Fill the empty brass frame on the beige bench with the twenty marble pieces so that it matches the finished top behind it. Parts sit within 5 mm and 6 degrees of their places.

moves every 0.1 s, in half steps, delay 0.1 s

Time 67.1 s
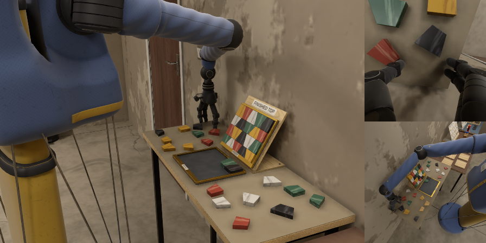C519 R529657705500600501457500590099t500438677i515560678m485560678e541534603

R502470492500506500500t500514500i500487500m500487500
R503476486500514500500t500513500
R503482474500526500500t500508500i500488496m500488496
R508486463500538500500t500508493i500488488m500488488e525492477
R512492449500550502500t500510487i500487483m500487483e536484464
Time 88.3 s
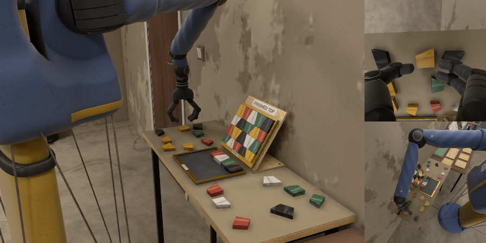C519 R496652695500600500596500528049t500464660i515535660m485535661e530496617

R498512502
R498508500
R498504500
hold
hold
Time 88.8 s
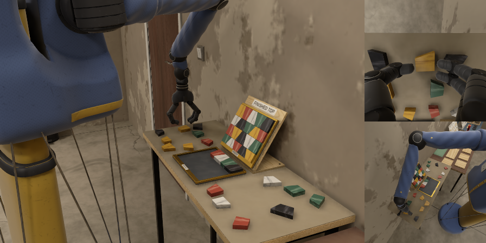C519 R496655695499600500596501529049t500464660i515535660m485535661e530498617

hold
hold
hold
R498498498
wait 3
R498512500500498500500
R496524499
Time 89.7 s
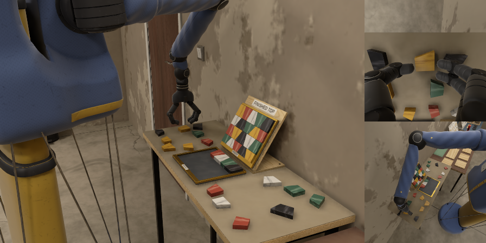C519 R496656695499600500595501530049t500464660i515535660m485535661e530499617

R496530497500498500500
R498526498500498498500t500503499i500496500m500495499
R498516500t500504499i500495500
R498506500m500495499
R498502500t500499500i500500499m500501500
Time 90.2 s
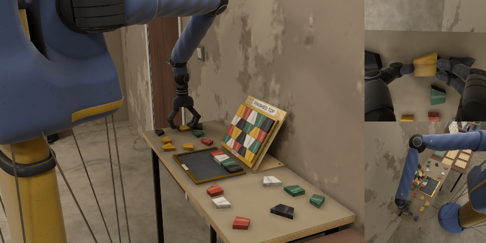C519 R496661695500600500595500531046t500465659i515532661m485534661e528503618

Rt500504499i500496498m500497499
Rt500509497i500493497m500493498
Rt500508497
Rt500509497m500493498
Rt500509496
Rt500510496i500492497m500492497
R498496500
R498490500
R498480500t500511495i500491497m500491497
R498468498500502500500
